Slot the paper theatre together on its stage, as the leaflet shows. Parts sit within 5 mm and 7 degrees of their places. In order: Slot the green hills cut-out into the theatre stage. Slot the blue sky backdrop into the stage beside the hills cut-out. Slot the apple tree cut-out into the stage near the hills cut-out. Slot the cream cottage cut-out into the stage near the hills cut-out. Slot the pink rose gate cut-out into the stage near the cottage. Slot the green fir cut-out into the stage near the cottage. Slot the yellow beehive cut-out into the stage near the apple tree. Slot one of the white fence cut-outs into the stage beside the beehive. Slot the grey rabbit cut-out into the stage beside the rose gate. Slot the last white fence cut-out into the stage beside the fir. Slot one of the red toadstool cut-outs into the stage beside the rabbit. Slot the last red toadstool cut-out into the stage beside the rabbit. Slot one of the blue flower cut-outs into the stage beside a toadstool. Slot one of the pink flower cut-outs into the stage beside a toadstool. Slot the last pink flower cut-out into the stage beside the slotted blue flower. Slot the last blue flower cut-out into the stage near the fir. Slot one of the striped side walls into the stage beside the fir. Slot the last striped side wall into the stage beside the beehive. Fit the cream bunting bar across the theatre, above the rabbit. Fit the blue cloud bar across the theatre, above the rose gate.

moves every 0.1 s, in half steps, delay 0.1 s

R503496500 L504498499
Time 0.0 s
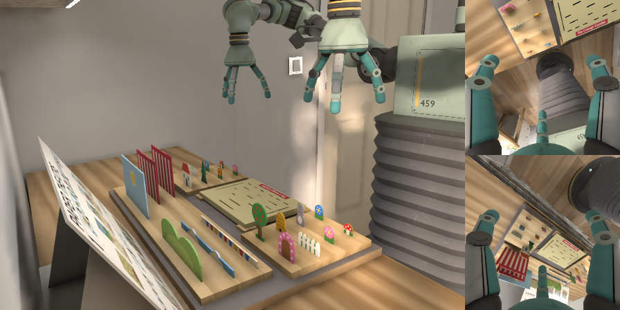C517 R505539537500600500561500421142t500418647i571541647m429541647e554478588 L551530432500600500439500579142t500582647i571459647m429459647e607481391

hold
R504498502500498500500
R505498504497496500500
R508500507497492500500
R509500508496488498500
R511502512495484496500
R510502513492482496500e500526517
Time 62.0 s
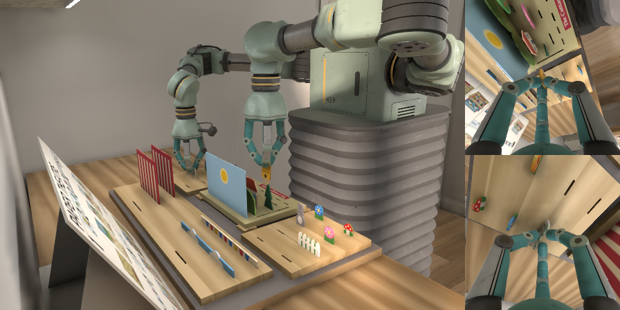C517 R463588519500600500413500450016t500484646i514508647m486508646e473513587 L513560448497600498587504550003t500510646i508495646m493495646e562492397

L476494612498500504500
L468508611499500506500
L459526605499500506500i495503497m505504497
L456536598499500506500
L456548585498500504500
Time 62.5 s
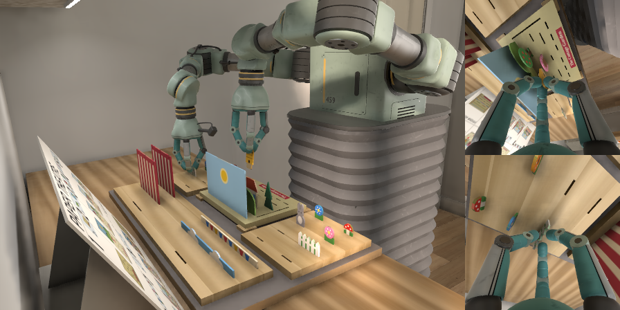C517 R463588519500600500413500450016t500484646i514508647m486508646e473513587 L504564474493600496586508550002t500510646i507495646m493495646e543493416

L463554570498500504500
L475552546
L488544527
L497532510
L501522502
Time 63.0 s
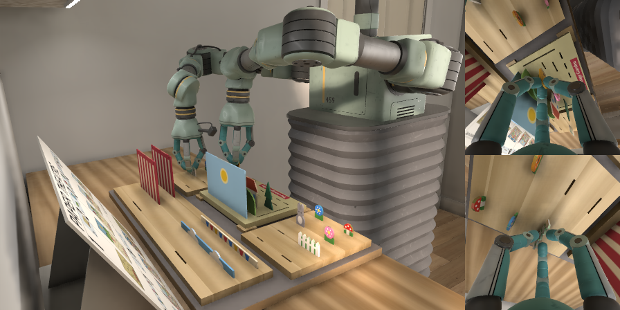C517 R463588519500600500413500450016t500484646i514508647m486508646e473513587 L498575485492600494586510550002t500510646i507495646m493495646e534501427

L502510499
L503502500501500502500
hold
Li497504497
L503498498
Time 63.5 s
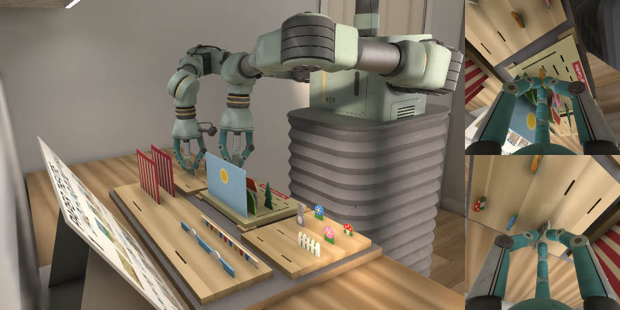C517 R463588519500600500413500450016t500484646i514508647m486508646e473513587 L498577485491599495586510550002t500510646i507495646m493495646e534502427

hold
hold
hold
L506506501
L507512502500502500500
L507514502
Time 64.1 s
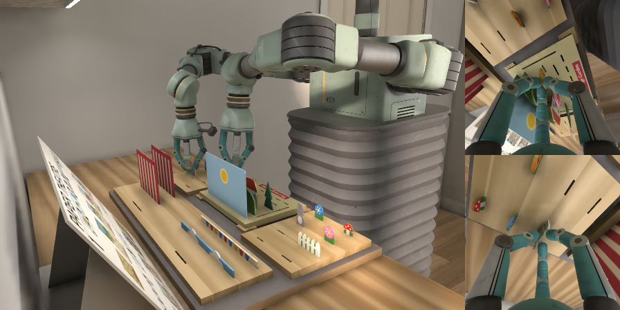C517 R463588519500600500413500450016t500484646i514508647m486508646e473513587 L498578485491599495586510550002t500510646i507495645m494495646e534503427

L504510499
L503510498
L502510496500500503500
L500510497494500509500e497512502
L500510497492500516500
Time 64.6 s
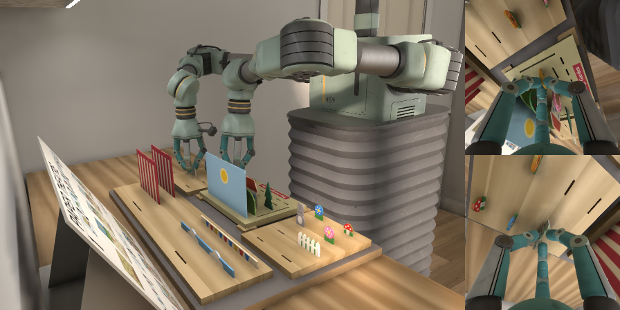C517 R463588519500600500413500450016t500484646i514508647m486508646e473513587 L498581485490599495586511549002t500510646i507495645m494495646e534505427

L500512500488500521500
L499510498488500521500
L500506500
L502502499498500507500
hold
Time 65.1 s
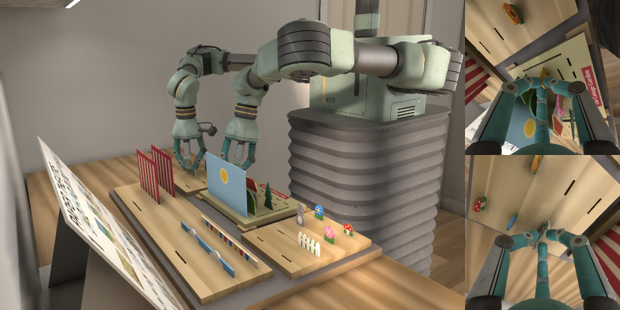C517 R463588519500600500413500450016t500484646i514508647m486508646e473514587 L497584484477597487584526548002t500510646i508495645m494495646e533505429

hold
hold
hold
R506498501t500504500i496498500m503498500 Lt500495498i496503498
R507500500t500505500 L502496499t500498499i498502499m502503498
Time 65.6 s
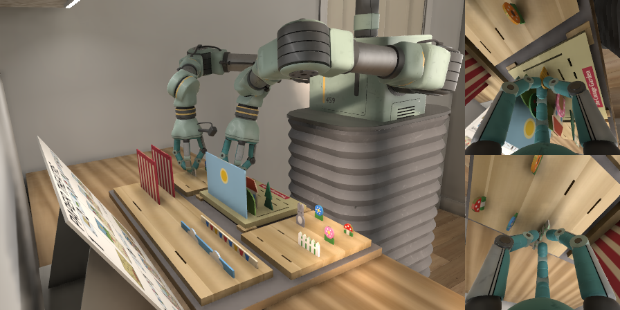C517 R463588519500600500413500450014t500485646i513507647m487508646e473514587 L497584484477596487584527548002t500510646i508495645m494495646e533505429

Rt500505500i496498500m504498500 Lt500502500i502500500m497500500
Rt500505500i495498500m504498500 L500494497t500505501i505498501m493498501
Rt500499500i499500500m504498500 L502488499t500505501i506498501m493498501
R504496499t500499500m504497500 L506478501t500504500m494498500
R504488499m505497500 L508468501t500501500m498499500
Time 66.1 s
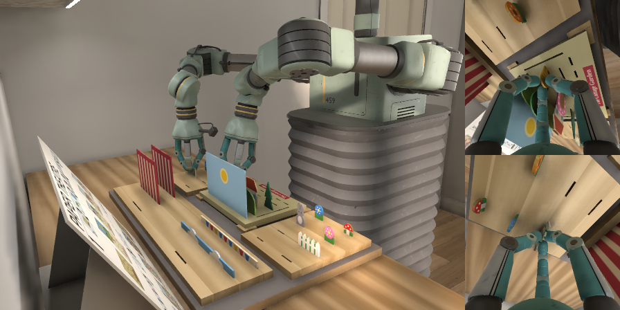C517 R464589519500600500413500450006t500488647i509506647m492506647e473514587 L497582484477596487584527548014t500516647i513493647m487493647e533503429

R503478500t500503499i497497499m502498499 L515462496499500498500
R503464500t500507497i493495496m505496496 L528460477500500497500
R506454498t500508497i492495496 L543462453502500496500
R519450486m506496496 L555468427504500492500
R538452471 L561472407507500490500
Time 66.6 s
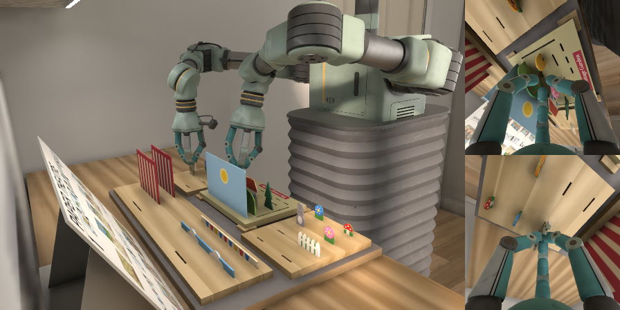C517 R465581519500600499413500450002t500490647i507505646m493505646e473510588 L504574477479597488584524548015t500515647i514492647m486492647e539497420

R564458452500500503500 L560476396508500487500
R585466439499500506500 L559478391508498487500
R599474432498500507500 L554480392506498485500
R602480429496500505500 L552484392508500484500
R602490426496500505500 L553492393508500484500
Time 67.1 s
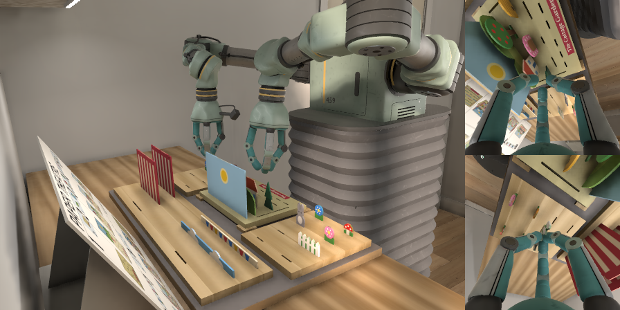C517 R484574505496600498414496450002t500490647i507505646m493505646e471505574 L517569452490599495586511550015t500515647i514492647m486492647e560495398

R597500423496500505500 L556502394508500487500
R586512418496500505500 L557518403504500489500
R573518418 L552532416503500490500
R553522433497500502500 L538546444502500493500
R534524455 L520552470
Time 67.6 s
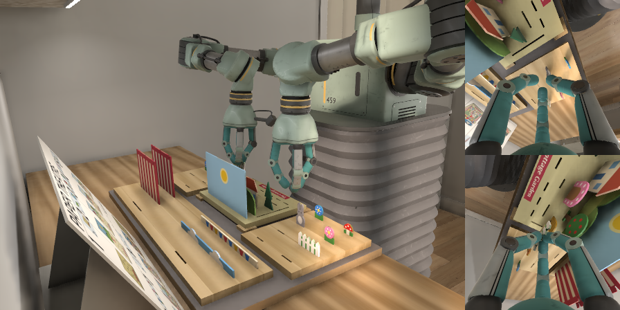C517 R502577486492600496414491450002t500490647i507505646m493505646e471507547 L530575430499600500587501550015t500515647i514492647m486492647e580499384

R517522480 L508552491500500497500
R506520495 L501548502
R501512502 L501536504
L500526503
L501512502
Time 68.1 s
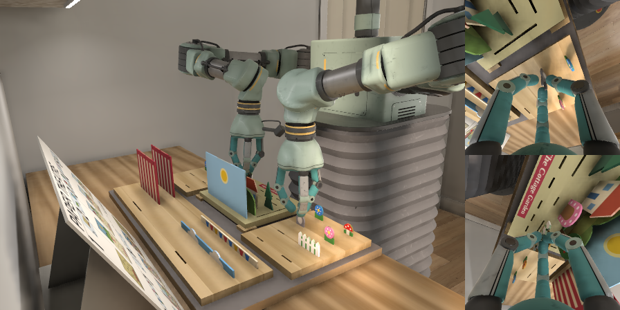C517 R504581483492600496414491450002t500490647i507505646m493505646e471510543 L530586429500600500587500550015t500515647i514492647m486492647e580506383

hold
hold
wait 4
R501498504 L501496504
hold
hold
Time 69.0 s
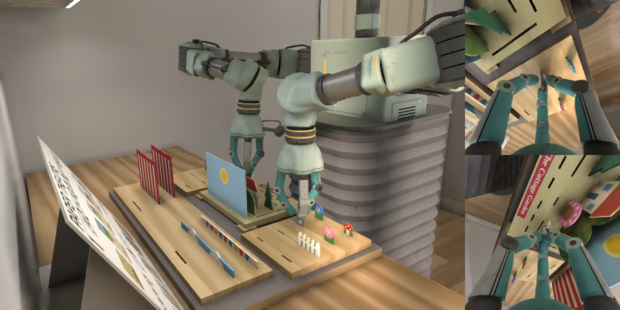C517 R504581483492600496414491450002t500490647i507505646m493505646e471510543 L530586429500600500587500550015t500515647i514492647m486492647e579506383

hold
R502506503494498499500 L501498502
R506512505492496496500
R506514505492496496500
R504510505
R500508503
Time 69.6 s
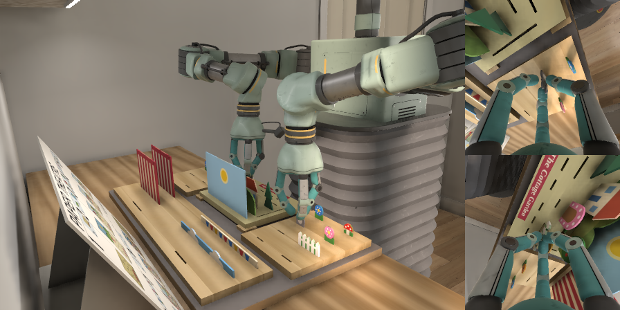C517 R505583484494599491415490449002t500490647i507505646m493505646e470513546 L530586429500600500587500550015t500515647i514492647m486492647e579506383

R498508504498500501500
R498510504492500506500
R500512503486498511500
R501514504482498516500
R499516506484500515500e497524512
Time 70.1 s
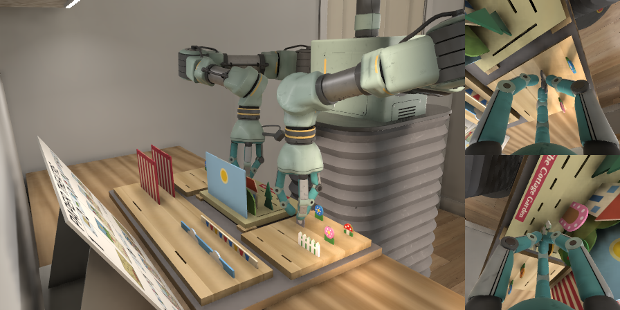C517 R504586484490598485416483449002t500490647i507505646m494505646e470515548 L530586429500600500587500550015t500515647i514492647m486492647e579506383

R500508503488500511500
hold
R501498502
hold
hold
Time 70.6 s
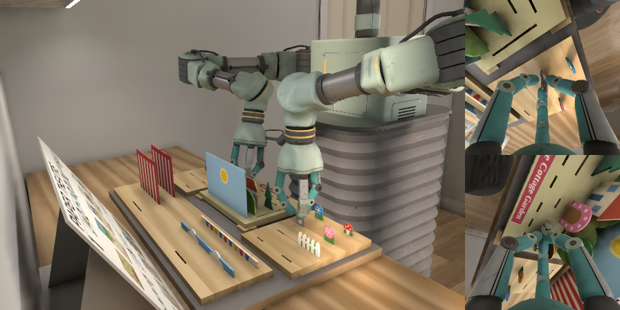C517 R504588484484596479417475450002t500490647i507506646m494505646e470517549 L530586429500600500587500550015t500515647i514492647m486492647e579507383

R501498502500498500500t500503498i497497498m503498498 L502500503t500495500i495502500m505502500
R498496501500494500500t500501500i499500500m501500500
Rt500498500i501501500m499501500 L502500503t500494500i495503500m505503500
R498496501t500497500i503501500m498501500 Lt500494500i495503500m505503500
R501488502502502503500t500496500i504501500m496502500 L501490502t500499499i499501499m501501499
R504478502505502504500t500496500i504502500m496502500 L501478502t500496498i495503497m505503497
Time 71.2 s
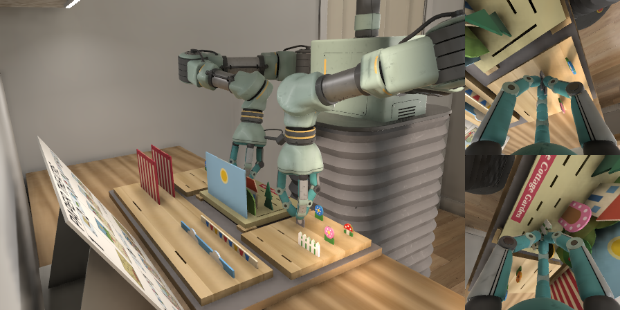C517 R503587484484596479418475448008t500487647i509507646m492507646e470516549 L530586429500600500587500550005t500510648i509494648m491494648e579507383

R508468504508502504500 L501462502t500494496i493505495m507505495
R507462512508502504500t500499500i502501500m498501500 L500452507
R497464537510504503500i502500500m498500500 L496450525t500493497
R485468564512504499500 L487452550498500501500m505505497
R469478593512504493500 L475460581497500502500
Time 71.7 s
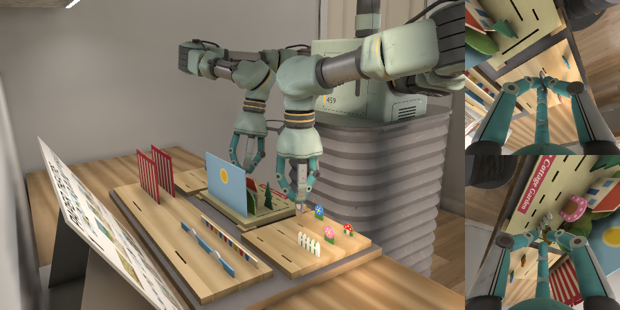C517 R503579490481597487418477448014t500485647i512508646m488508647e470508551 L529577433500600500587500550002t500510647i507495646m493495646e578501385

R460486610510502487500 L466468605498500504500i496505497m504505497
R453492617511504484500m499500500 L460486620498500504500
R450498617511504482500 L456500622498500504500
R452504616511504482500 L452508613498500504500
R455512611511502484500 L450510600499500506500
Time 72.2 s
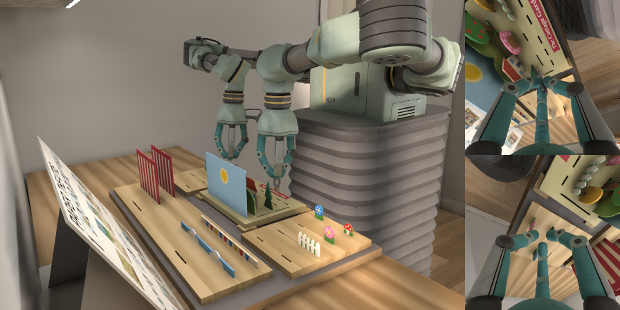C517 R492578517494600496414492449015t500485647i513508646m487508647e473508584 L519574459497600497587504550002t500510647i507495646m493495646e555498401

R463520595507502490500 L457512577
R472528573507502492500 L469516553500500503500e452526546
R485536544 L485520526e472526523
R496538518 L496518508
R501532502 L502512499
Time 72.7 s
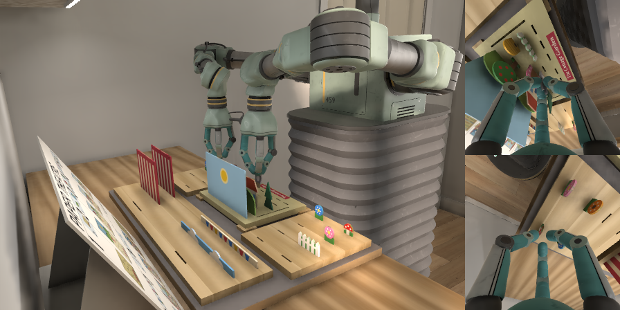C517 R486587533500600500413500450015t500485647i513508646m487508647e478512600 L512578471495600497586506550002t500510647i507495646m493495646e544502411

R503524498500500500500
Li497505498m503506498
R503504500
hold
hold
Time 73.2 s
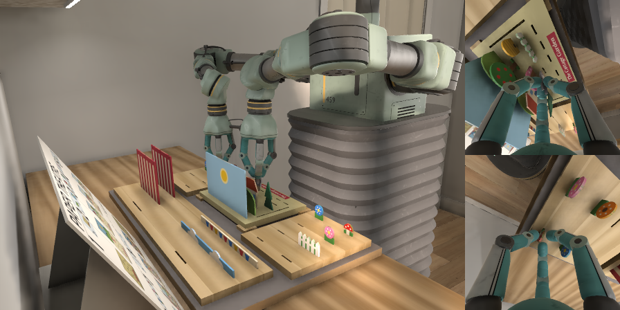C517 R486590532500600500413500450015t500485647i513508646m487508647e478514600 L512579471495600497587506550002t500510647i507495646m493495646e544503411

hold
hold
hold
R503496498 L503498498
R505496496 L505498496t500492496i498505498
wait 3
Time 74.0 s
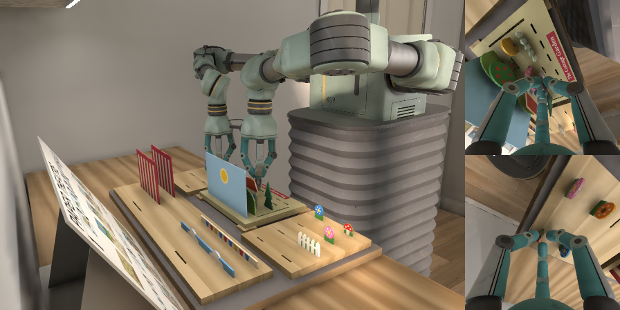C517 R486589532500600500413500450015t500485647i513508646m487508647e478514600 L512579471495600497587506550002t500510647i508495646m493495646e544503411

hold
L506506501
L507514502
L507516502
L504512499
L503508498
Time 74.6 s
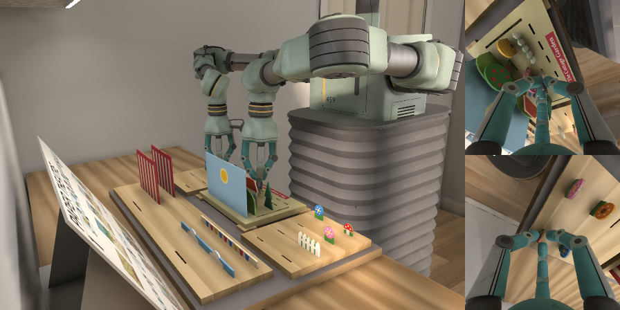C517 R486589532500600500413500450015t500485647i513508646m487508647e478514600 L512581471495600497587506550002t500510647i508495646m493495646e544505411

L503508498500500503500
L502508499496500508500
L502510499492500516500
L502512499488500521500
L503512500488500521500
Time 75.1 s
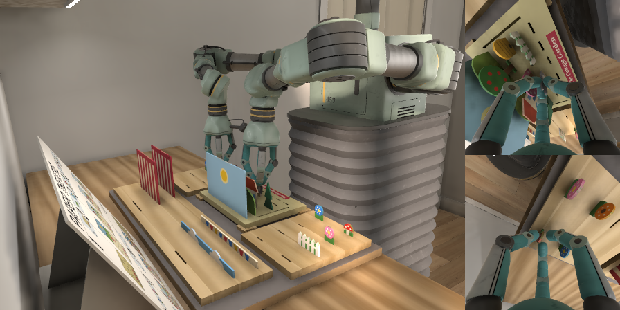C517 R486589532500600500413500450015t500485647i513508646m487508647e478514600 L512584471489599494586513549002t500510647i508495646m493495646e543505412

L503508500491500514500t500494497i494504496m506504496
hold
hold
hold
L502498499t500495497i496504497m504504497
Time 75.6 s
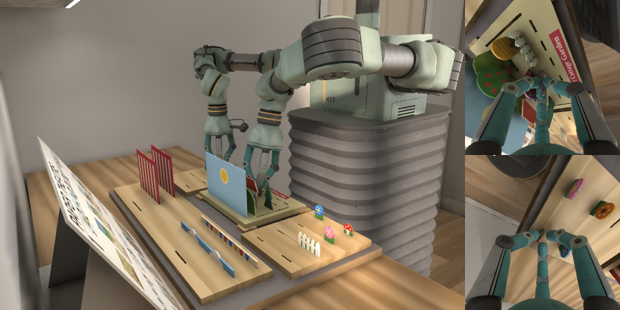C517 R486589532500600500413500450015t500485647i513508646m487508647e478514600 L512586471481597489585523548002t500510647i507494646m493494646e541505414

Lt500499499i500502499m500502499
L500496497t500504500i505499500m495499500
Lt500505500i506498501m494498501
L502488499t500505500i506498501m493498501
L506478501m496498501
L510462503t500501500
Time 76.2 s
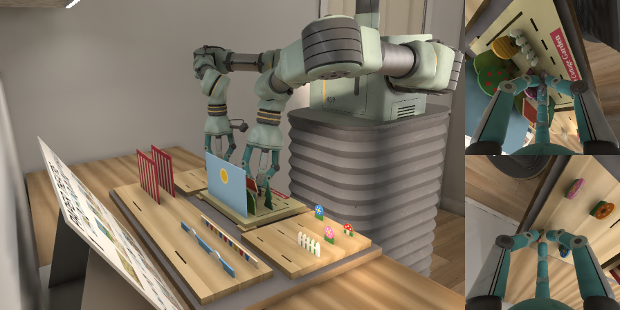C517 R486590532500600500413500450015t500485647i513508646m487508647e478514600 L512585470481597489585522548014t500515647i513493647m487493647e542503414

L512450503
L515448494
L518452477502500499500
L521462442504500495500
L526470408505500494500
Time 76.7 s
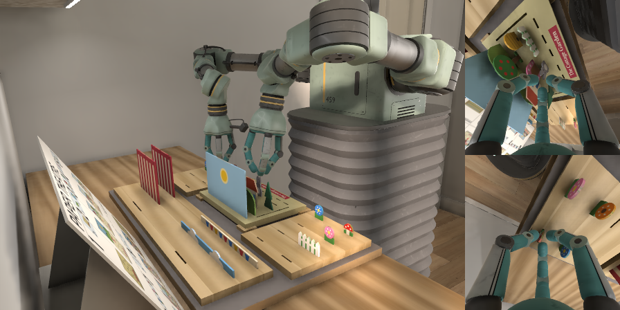C517 R486589532500600500413500450015t500485647i513508646m487508647e478514600 L514574468481598489585522548016t500516647i514492647m486492647e548496409

L530480386506500491500i499500500
L531488377506500491500
L530496376504500489500
L528504377506500488500
L528510377506500488500
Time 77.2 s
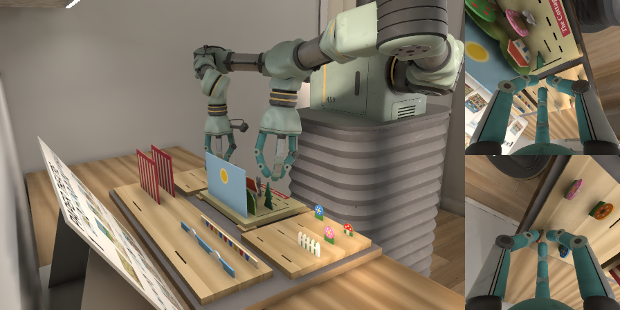C517 R486589532500600500413500450015t500485647i513508646m487508647e478514600 L521571441488599494586513549015t500516647i513492647m486492647e572496389

L528516377506500488500
L529524378504500489500
L530530383504500489500
L526538398504500492500
L520542420
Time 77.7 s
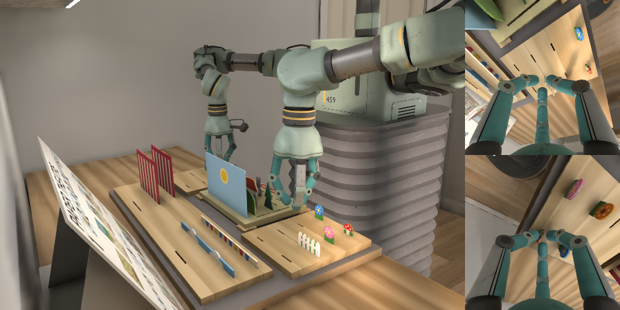C517 R486589532500600500413500450015t500485647i513508646m487508647e478514600 L528577413498600499587502550015t500516647i513492647m486492647e591501380

L513546453500500497500
L506544481
L503536498
L501524502
L501512502
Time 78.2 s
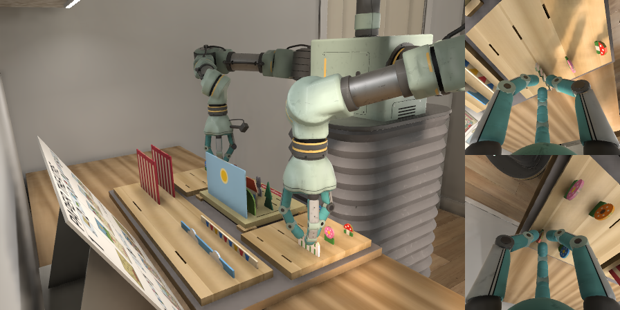C517 R486589532500600500413500450015t500485647i513508646m487508647e478514600 L530587404500600500587500550015t500516647i513492647m486492647e592507379

hold
hold
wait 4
L500498503
hold
hold
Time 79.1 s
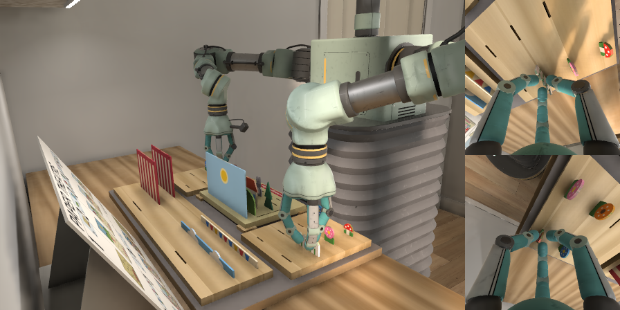C517 R486589532500600500413500450015t500485647i513508646m487508647e478514600 L529589404500600500587500550015t500516647i513492647m486492647e592507379

L503496500
hold
L504498502t500495500i495503500m505503500
L504500502
L504502502t500495500i495503500m506503500
Lt500495500i495503499m506503499
L504494502t500500499i499501499m506504499
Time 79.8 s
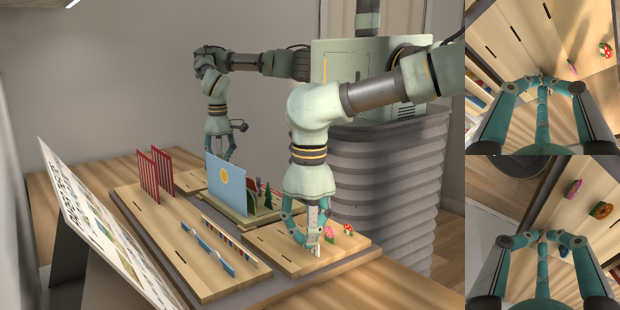C517 R486589532500600500413500450015t500485647i513508646m487508647e478514600 L530589405500600500587500550006t500511647i509494647m491494648e592507379

L503484500t500497499i497503498m504503498
L503470500t500494496i493505495m506505495
L503458500t500493497m506505495
L502452513i493505496m507505495
L499452533
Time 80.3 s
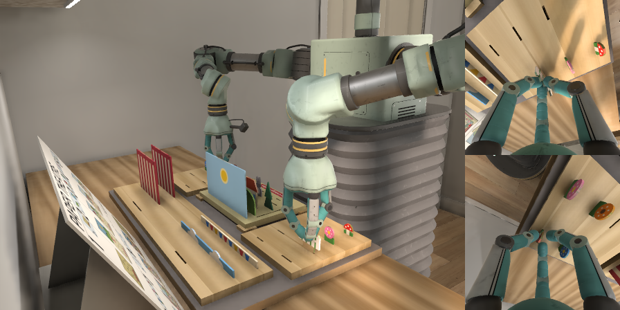C517 R486589532500600500413500450015t500485647i513508646m487508647e478514600 L530583405500600500587500550002t500510647i507495646m494495646e593504379

L497454562498500501500
L497462592497500502500
L496470615496500505500
L498480624498500507500
L496490625498500507500
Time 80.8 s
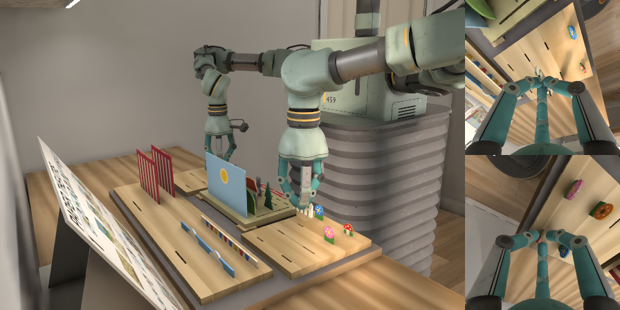C517 R486589532500600500413500450015t500485647i513508646m487508647e478514600 L529575423497600498587503550002t500510647i507495646m494495646e583499384

L493500625498500507500
L482508620
L468514611498500504500
L463518590498500504500
L467520562
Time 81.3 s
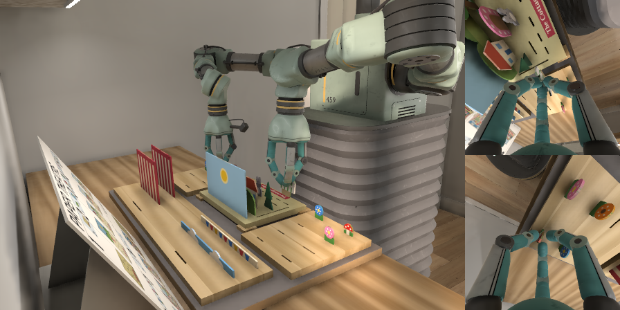C517 R486589532500600500413500450015t500485647i513508646m487508647e478514600 L524576451493600495586508549002t500510647i507495646m494495646e559499397

L479522536
L491520514
L500516503
L502508499501500502500
hold
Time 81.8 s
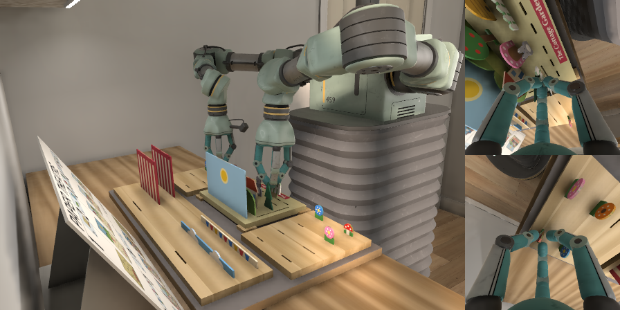C517 R486589532500600500413500450015t500485647i513508646m487508647e478514600 L519581458492600495586509550002t500510647i507495646m494495646e554502400

L503498500
hold
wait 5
L503498498
hold
hold
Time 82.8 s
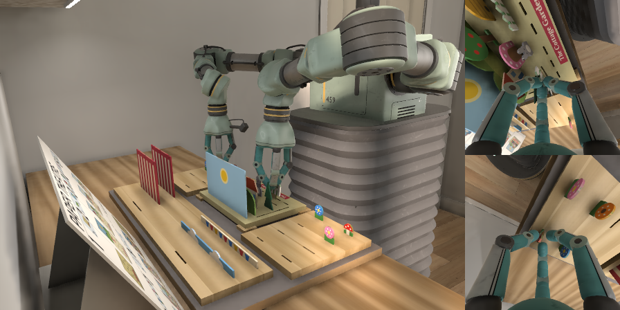C517 R486589532500600500413500450015t500485647i513508646m487508647e478514600 L519581458492600495586509550002t500510647i507495646m494495646e554503400

hold
L506506501
L507514502
L507516502
L504512499
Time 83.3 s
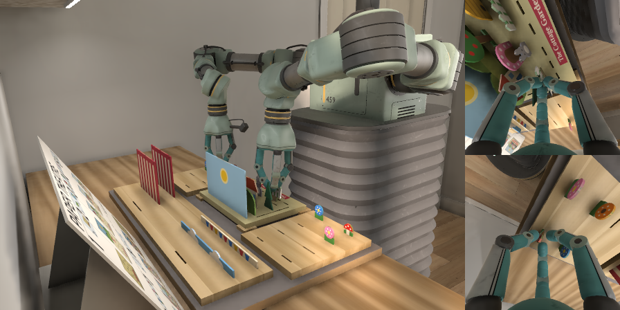C517 R486589532500600500413500450015t500485647i513508646m487508647e478514600 L520584458492600495586509550002t500510647i507495646m494495646e554504400

L502508496
L502508496498498501500
L502508499496498508500
L503510500492500516500
L503512500488500521500
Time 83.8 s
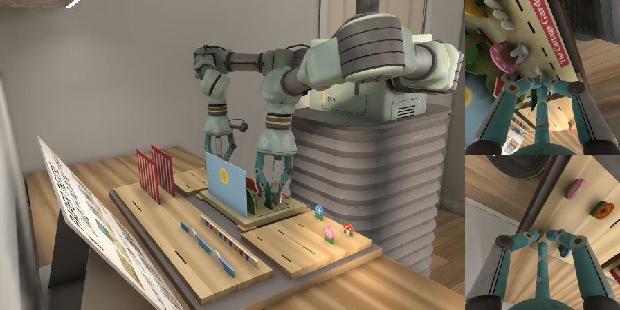C517 R486589532500600500413500450015t500485647i513508646m487508647e478514600 L520586458487599493585514550002t500510647i507496646m494495646e553505401

L503512500488500521500
L503508500492500513500t500494497
hold
L502500499
hold
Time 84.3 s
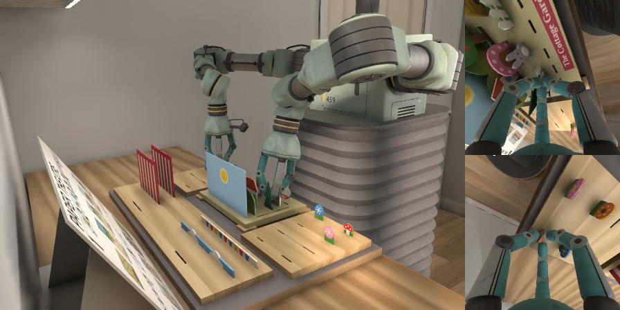C517 R486589532500600500413500450015t500485647i513508646m487508647e478514600 L519588458478597487584525549002t500510646i507495646m494495646e551505402

hold
R503498500t500506500i496497500m504497500 Lt500497499i497502498m503503498
R504500502 L502498499t500500501i499500500m500500501
Rt500506500m504497500 L500498497t500502500i501499500m499499500
Rt500504500i496497500m505497500 L500496497t500503500i503499500m498499500
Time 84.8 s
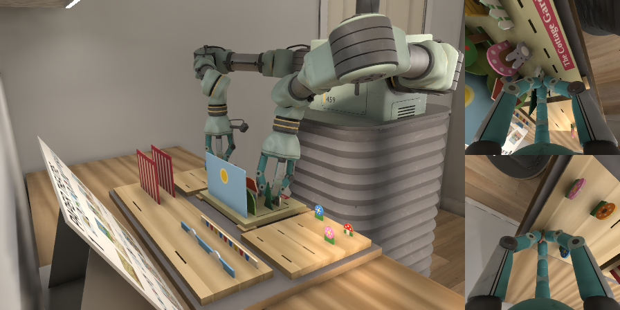C517 R486590532500600500413500450007t500489647i510506647m490506647e478514600 L519588458478597488584525549004t500511647i507494647m493494647e551505402

R503490500t500503498i498498498m503498498 L502488499t500504499i504499499m497499499
R502480499t500506497i494496496m506496496 L506478501t500504500i504499500m496498500
R502466499t500506496i494496495m506496495 L508468501t500502500i503498500m496498500
R505456496t500507497i494495497m505495497 L515462496i503499500m496499500
R509450486i496495498 L532462476502500496500i502499500
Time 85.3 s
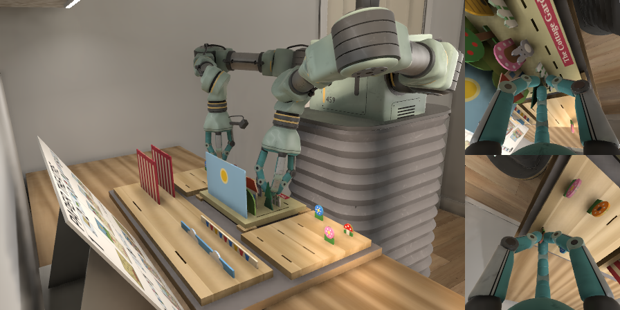C517 R486585532500600500413500450003t500491647i507506645m493505645e478512600 L520583457478597488584525549013t500515647i512492646m488492647e552502402

R518448467500500503500i495496498m505496497 L551466452504500492500
R528452437 L567474425507500490500
R540460413498500504500 L575482409508500487500
R548474397498500504500 L576490398510500483500
R553488393496500505500 L575496397510500483500
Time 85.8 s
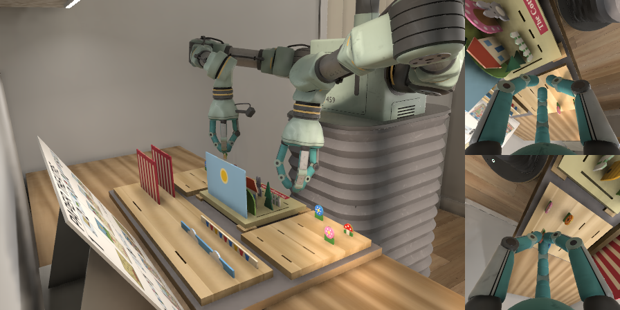C517 R493575517497600499413497450002t500491647i507506646m493506646e473506584 L535578441487599493586515550015t500516647i513492646m487492646e576498387

R557500395496500505500 L574506398510500483500
R559508399496500505500 L572514402508500484500
R560510400496500505500 L562524416505500486500
R559510401496500505500 L549530436503500490500
R557510405496500505500 L530536463
